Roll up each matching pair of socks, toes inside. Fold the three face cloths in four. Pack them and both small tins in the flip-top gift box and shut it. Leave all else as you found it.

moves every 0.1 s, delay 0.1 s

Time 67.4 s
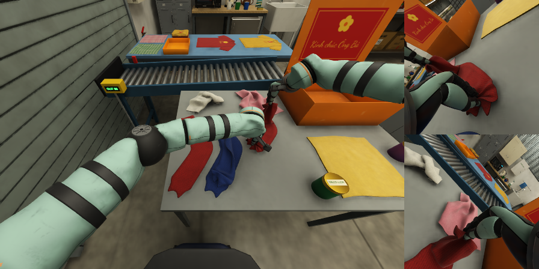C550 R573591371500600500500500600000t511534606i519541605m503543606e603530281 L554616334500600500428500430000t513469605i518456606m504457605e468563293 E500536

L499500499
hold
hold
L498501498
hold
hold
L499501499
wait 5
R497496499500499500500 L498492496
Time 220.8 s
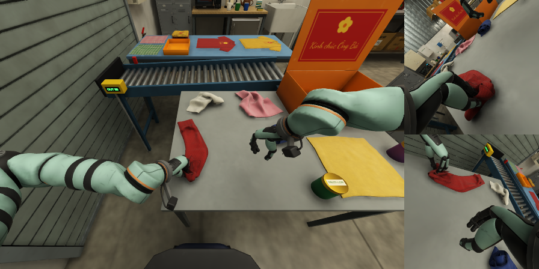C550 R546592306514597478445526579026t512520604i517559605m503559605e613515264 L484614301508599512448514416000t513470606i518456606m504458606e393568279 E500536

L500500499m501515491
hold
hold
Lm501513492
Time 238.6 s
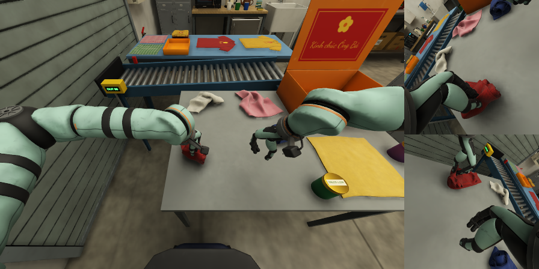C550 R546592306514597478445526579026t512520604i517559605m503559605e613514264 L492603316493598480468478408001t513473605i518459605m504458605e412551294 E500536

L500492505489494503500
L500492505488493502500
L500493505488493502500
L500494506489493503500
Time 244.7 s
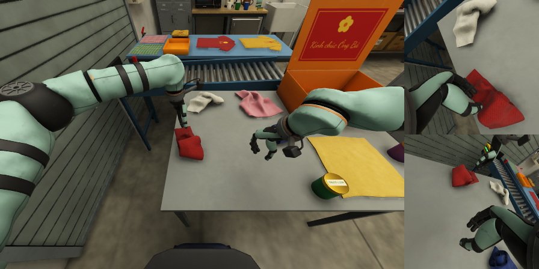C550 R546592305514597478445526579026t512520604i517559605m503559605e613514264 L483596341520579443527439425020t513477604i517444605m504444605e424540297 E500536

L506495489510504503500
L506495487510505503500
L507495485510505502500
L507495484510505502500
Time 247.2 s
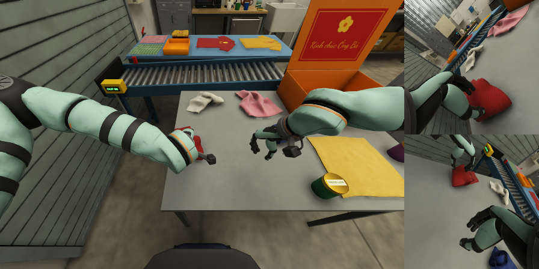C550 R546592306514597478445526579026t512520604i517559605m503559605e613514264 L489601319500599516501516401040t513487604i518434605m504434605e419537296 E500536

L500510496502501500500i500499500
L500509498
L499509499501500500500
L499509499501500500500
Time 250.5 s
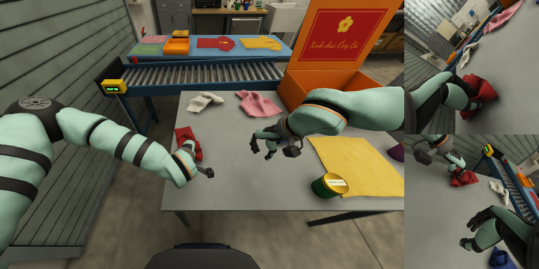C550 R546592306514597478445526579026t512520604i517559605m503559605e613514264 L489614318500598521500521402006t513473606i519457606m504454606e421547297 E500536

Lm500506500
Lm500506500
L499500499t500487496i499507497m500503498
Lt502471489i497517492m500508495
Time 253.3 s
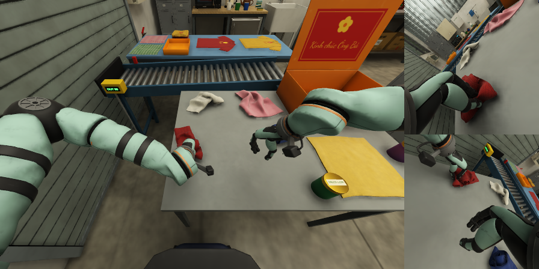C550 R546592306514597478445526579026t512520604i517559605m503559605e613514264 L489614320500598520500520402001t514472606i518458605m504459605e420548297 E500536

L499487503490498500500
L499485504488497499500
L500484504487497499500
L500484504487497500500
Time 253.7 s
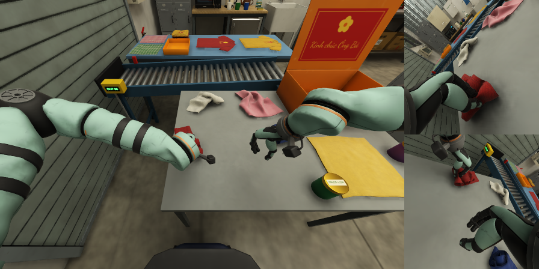C550 R546592306514597478445526579026t512520604i517559605m503559605e613514264 L489610321500600505503505400001t514473606i518458605m504459605e419542296 E500536

L499485504486497499500
L499486504486497499500
L499489505486496499500
L499490507486496498500
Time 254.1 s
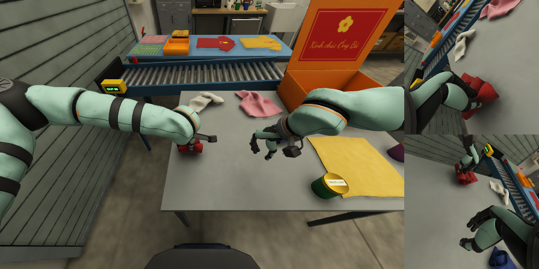C550 R546592306514597478445526579026t512520604i517559605m503559605e613514264 L489604323501599484508484402001t514473606i518459605m504459605e418537295 E500536

L499491508486495498500t506456473
L499491508486495497500
L499492508486495497500
L499493507487495498500
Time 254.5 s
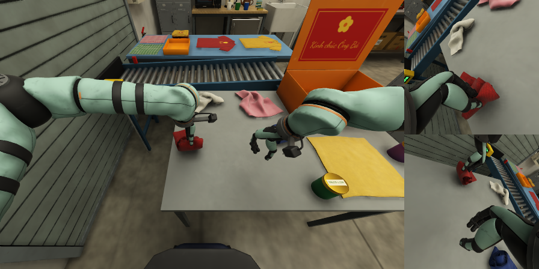C550 R546592305514597478445526579026t512520604i517559605m503559605e613514264 L489601325505594466513466407001t513473606i518459605m504459605e419536296 E500536

L499494506490495498500
L499496505493496499500
L499498502496499500500
L499498499499500500500
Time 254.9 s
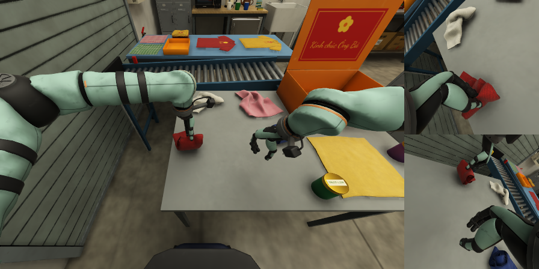C550 R546592305514597478445526579026t512520604i517559605m503559605e613514264 L489598328512586450518449416001t513473606i518459605m504459605e422536296 E500536

hold
hold
L504500497497497499500
L508501494494494498500
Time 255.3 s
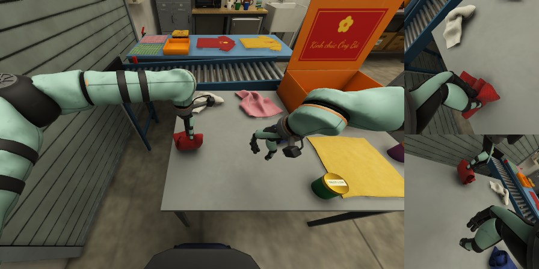C550 R546592305514597478445526579026t512520604i517559605m503559605e613514264 L489598328512585449519447417001t513473606i518459605m504459605e422536296 E500536

L510501493492493497500
L511500492492492497500
L509500492493493498500
L507500494494494498500
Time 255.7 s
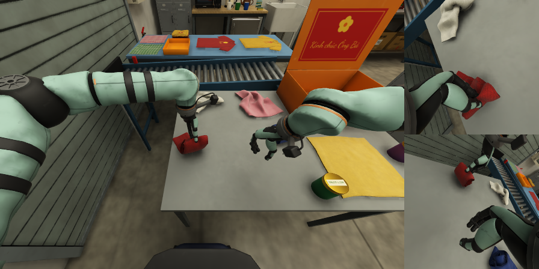C550 R546592305514597478445526579026t512520604i517559605m503559605e613514264 L494599326520578441525438426001t513473606i518460605m504459605e425537297 E500536

L504500496
L501499498499499499500
hold
hold
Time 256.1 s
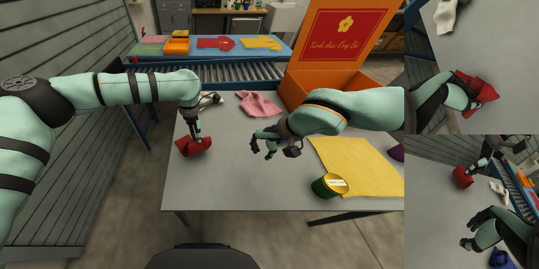C550 R546592305514597478445526579026t512520604i517559605m503559605e613514264 L496599324525574438528433431001t513473606i518460605m504459605e427538298 E500536

hold
hold
L495500502497498499500
L490501505494495497500
L487502507493494496500
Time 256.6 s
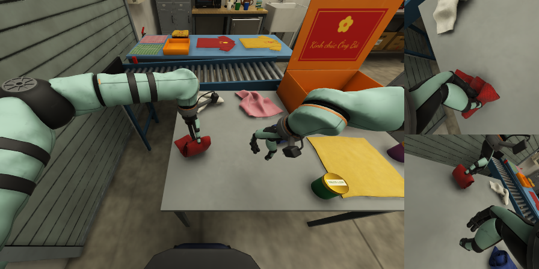C550 R546592305514597478445526579026t512520604i517559605m503559605e613514264 L495599325528572436528431434001t513473606i518460605m504459605e426539298 E500536

L486502509492493496500
L485503510491492496500
L485505511491492495500
L483509511491493495500
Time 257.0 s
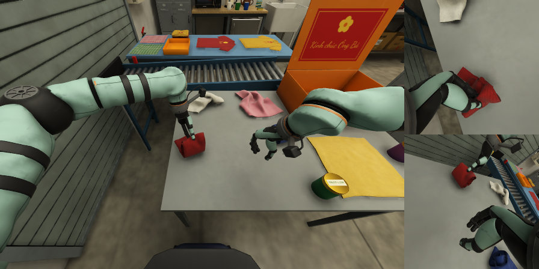C550 R546592305514597478445526579026t512520604i517559605m503559605e613514264 L489601329539561431530421447001t512473606i518460605m504459605e423542297 E500536

L483512512492493495500
L484514512493493495500
L487513509494494495500
L492507504
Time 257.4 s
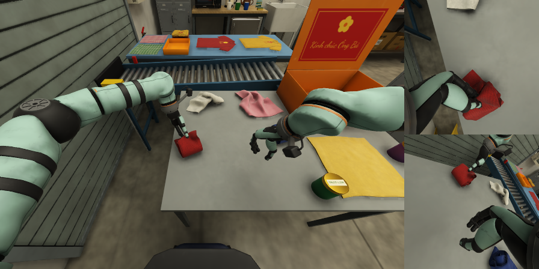C550 R546592305514597478445526579026t512520604i517559605m503559605e613514264 L484606334550550429529414459000t512473605i518460605m504459605e422549297 E500536

hold
hold
L500499499500499500500
hold
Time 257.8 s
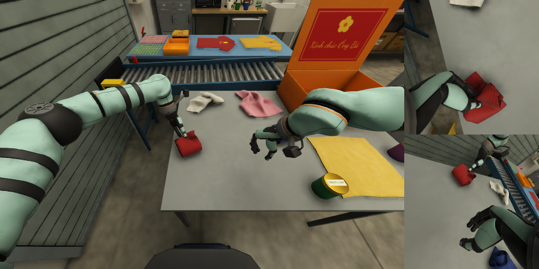C550 R546592305514597478445526579026t512520604i517559605m503559605e613514264 L482608336553547429528412462000t512473605i518460605m504459605e422551297 E500536

hold
L499498498
hold
L499500499500501500500
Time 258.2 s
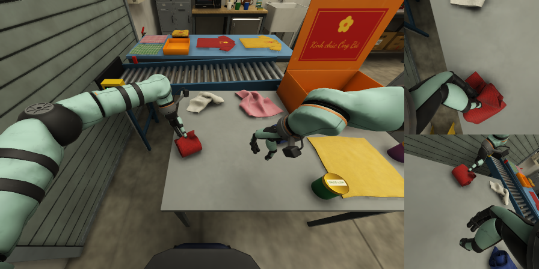C550 R546592305514597478445526579026t512520604i517559605m503559605e613514264 L482608336553547430528412462000t512473605i518460605m504459605e422551297 E500536

L499502501500502500500
L499503501500503500500
L499503501
L499501500500501500500
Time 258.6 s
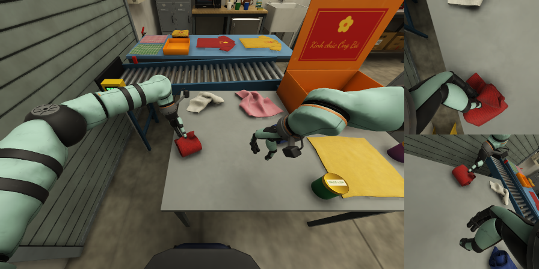C550 R546592305514597478445526579026t512520604i517559605m503559605e613514264 L481609337551547428527412462000t512473605i518460605m504459605e424552297 E500536

hold
hold
Lt506458476i496525485m501512493
Lt504471487i498513493m500503497
L499498499t501492497i499495500m500492500
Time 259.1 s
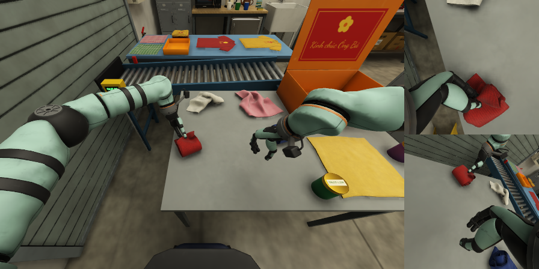C550 R546592305514597478445526579026t512520604i517559605m503559605e613514264 L481610337551547428527412462000t512473605i518460605m504459605e424553297 E500536

Lt501503499i500485502m500487501
Lt501505499i500484500m500488500
Lt501507500i500488499m500491501
Lt500503500i500496499m500497500
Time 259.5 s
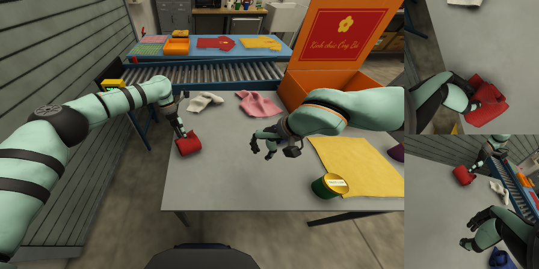C550 R546592305514597478445526579026t512520604i517559605m503559605e613514264 L481610337551547428527412462013t513474604i518448606m503448605e424553297 E500536

Li500501500
Lt500499500i500499500
L500497499t500494499i500501500m500501500e503506500
Lt501490498i500504499m500503499e503507500
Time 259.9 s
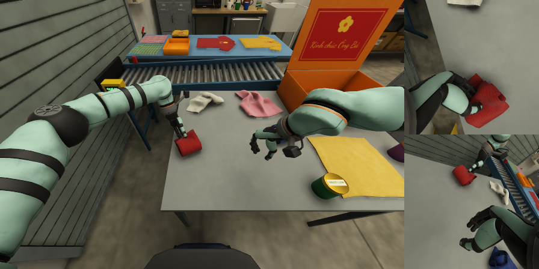C550 R546592305514597478445526579026t512520604i517559605m503559605e613514264 L481609337551547428527412462020t513476604i518443605m503444605e424553297 E500536

L500497498t501487496i500507498m500504498
Lt501491498m500503499
Lt500498500i500501500
L499498499t500502501i500499501m500500501
Lt500502501
Lt500502501
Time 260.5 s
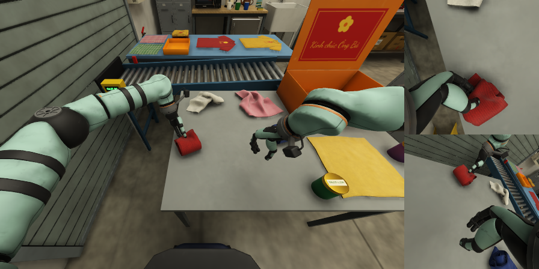C550 R546592305514597478445526579026t512520604i517559605m503559605e613514264 L481609337551547428527412462007t513467603i518447605m503448604e424554297 E500536

Lt500502501i500499500
hold
Lt500501500
L497495501502500501500t500501500
L492489508505500504500
L490485513508500506500t500501500
L492484510509500506500t500505501i500500501m500498501
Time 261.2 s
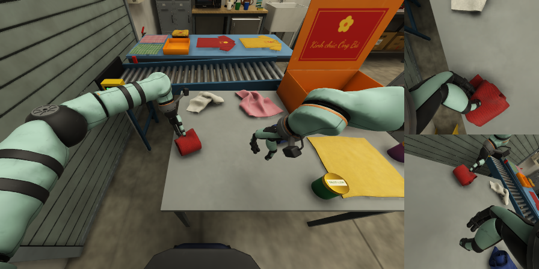C550 R546592305514597478445526579026t512520604i517559605m503559605e613514264 L480607339549551429529414459011t513470604i518446605m503448605e424552297 E500536

L494485506509501506500t500506501i500499501
L495486504509501506500m500498500
L497487503508502506500t500502500
L498487502508502505500
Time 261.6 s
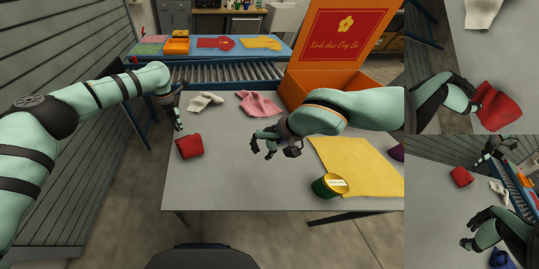C550 R546592305514597478445526579026t512520604i517559605m503559605e613514264 L477602343544562436535422449016t513475605i518446606m503446606e422546297 E500536

L499486500508503505500
L500486498509504505500
L501484497510506505500
L502483496510507506500
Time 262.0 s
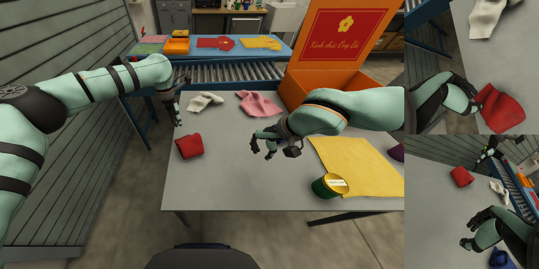C550 R546592305514597478445526579026t512520604i517559605m503559605e613514264 L476597344536573443539432438018t513476605i518445606m503445605e421541296 E500536

L502483496511507506500
L502484496510507505500
L502486496509507504500
L501489497507506504500
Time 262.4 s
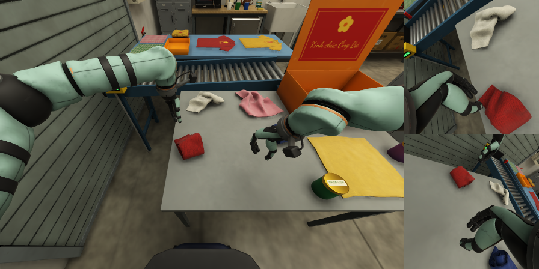C550 R546592305514597478445526579026t512520604i517559605m503559605e613514264 L477591343524585453537447424018t513476605i518445606m503445605e419535295 E500536

L500491498505504503500
L500495498
hold
hold
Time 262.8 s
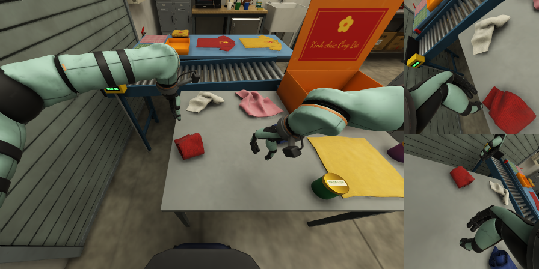C550 R546592305514597478445526579026t512520604i517559605m503559605e613514264 L477587343516590460534456417018t513476605i518445606m503445605e418532294 E500536

L501500496502500500500t500504500i500496500m500496500
L504500492504500501500t500510500i500490500m500490500
L505501490505500502500t500515500i500486500m500486500
L506501489506500503500t500517500i500483500m500483500
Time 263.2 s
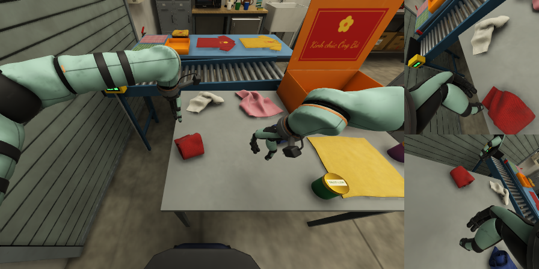C550 R546592305514597478445526579026t512520604i517559605m503559605e613514264 L478588341516591462534459415026t513480605i518441606m503441605e418532294 E500536

L507501487507500503500t500518500i500483500m500483500
L507502487507500503500t500518499i500483499m500482500
L507502487507500502500t500515498i500488499m500485500
L507502486507500502500i500491499
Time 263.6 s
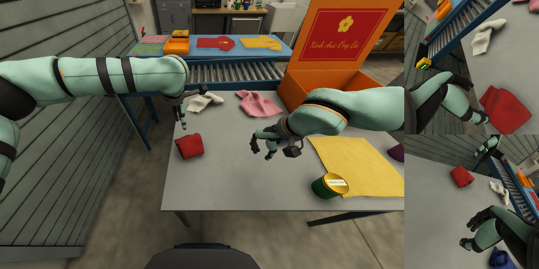C550 R546592305514597478445526579026t512520604i517559605m503559605e613514264 L481589337512595470535468412063t513498605i518422606m503422605e418530294 E500536

L507503486507500503500
L507504487506500503500
L506504489506500503500t500501500
L504504490506500502500
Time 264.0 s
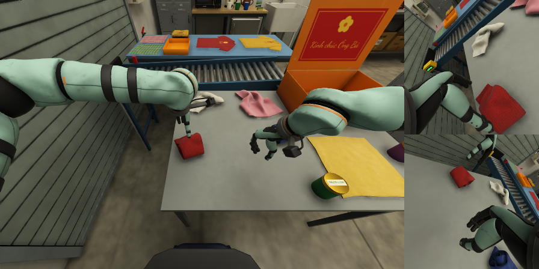C550 R546592305514597478445526579026t512520604i517559605m503559605e613514264 L484591332508598482537480409081t513510603i518412605m503411605e420528294 E500536

L503504490506500502500
L503505491505500502500
L503507491505500502500
L503508491505500502500
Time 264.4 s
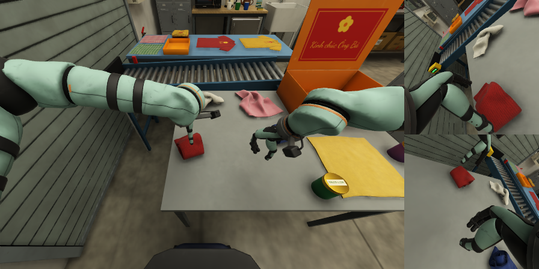C550 R546592305514597478445526579026t512520604i517559605m503559605e613514264 L486594328504599491537490408081t513511603i518412605m503410605e422528295 E500536

L502509492504500502500
L501510494504500502500
L501510495504500501500
L500510496502500501500
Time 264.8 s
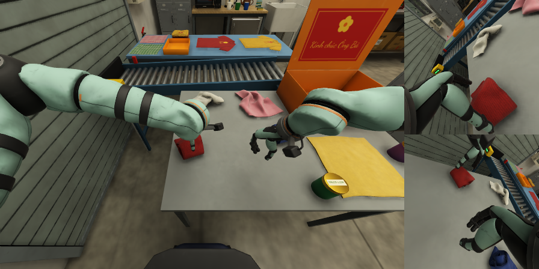C550 R546592305514597478445526579026t512520604i517559605m503559605e613514264 L487599326501600498537498407081t513511603i518412605m503410605e425529296 E500536

L500511497501500501500
L500512498
L499513499501500500500
L499513499501500500500
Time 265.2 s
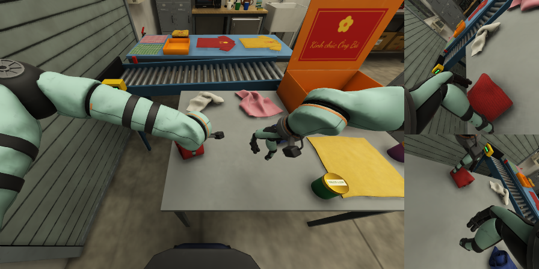C550 R546592305514597478445526579026t512520604i517559605m503559605e613514264 L487604325500600500537500407081t513511603i518412605m503410605e427532297 E500536

L499513499501500500500
L499512499
L499510499
L500507499
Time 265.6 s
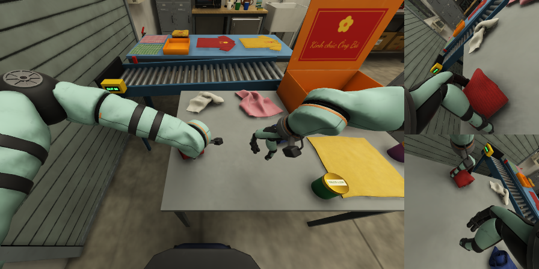C550 R546592305514597478445526579026t512520604i517559605m503559605e613514264 L487610325500600501537501407081t513511603i518412605m503410605e428536298 E500536

L500504499
hold
hold
hold
